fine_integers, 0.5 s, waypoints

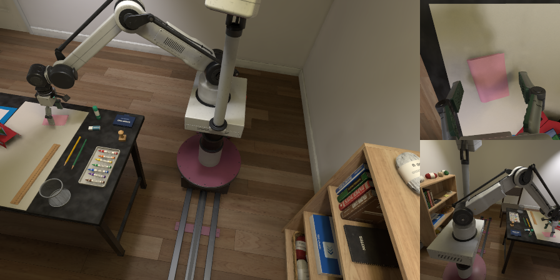R 796 253 42, 9 2 -100, -14 99 0, 96. Base. Camera -8 1027 1020, 1 -62 -79, -99 -13 9
79580,25326,4226,-2151,30471,162,9576,0,0,0

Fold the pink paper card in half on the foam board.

80908,25371,3572,-2111,26486,653,9574,2,-2,0
